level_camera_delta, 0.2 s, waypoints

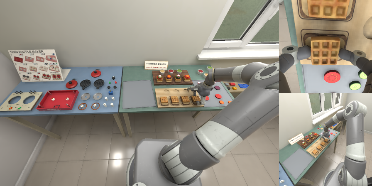R 484 734 506, 0 100 3, -3 -3 100, 51, tips 0 -39 162, 30 106 170, 0 35 162, -30 106 170. Base. Camera 778, 0 79 61, 100 0 0

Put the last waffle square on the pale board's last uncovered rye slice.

R500500500499501500501t500499501i500501499m500501501r500501499 B500500500
